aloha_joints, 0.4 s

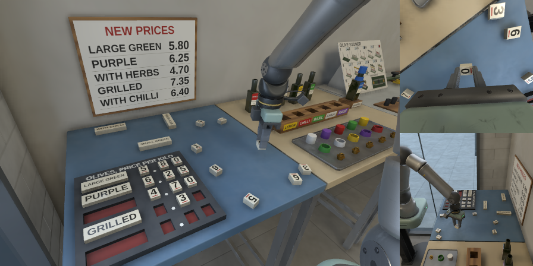R joints 39 24 18 114 -10 43 -76, 458 -182 57, 0 0 -100, -88 48 0, 29. Torso joints 475. Base. Camera 53 264 413, 76 -42 -50, -47 -88 2
[0.674, 0.419, 0.315, 1.998, -0.183, 0.749, -1.326, 0.26, 0.475, 0.000, 0.000, 0.000]

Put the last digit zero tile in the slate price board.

[0.591, 0.274, 0.401, 2.223, -0.164, 0.676, -1.323, 0.17, 0.475, 0.000, 0.000, 0.000]
